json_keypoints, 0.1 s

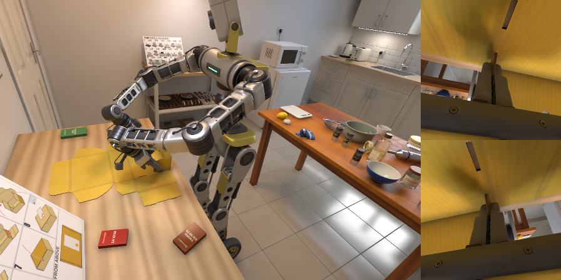R 385 -106 882, -62 -3 -79, 2 -100 2, 2. L 387 114 884, -62 4 -78, -4 -100 -2, 2. Base. Camera 578 805 1466, -44 -73 -53, -88 47 10
{"right": {"points": [459.0, -102.6, 976.9, 384.9, -95.3, 882.1, 385.5, -117.5, 882.6]}, "left": {"points": [461.7, 108.9, 978.3, 387.0, 102.7, 884.0, 388.0, 125.0, 884.4]}, "base": [0.0, 0.0, 0.000]}

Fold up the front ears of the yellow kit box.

{"right": {"points": [435.4, -102.3, 994.5, 378.4, -97.5, 888.5, 378.6, -117.5, 889.4]}, "left": {"points": [437.6, 107.2, 994.0, 380.0, 104.0, 888.3, 380.7, 124.0, 889.2]}}
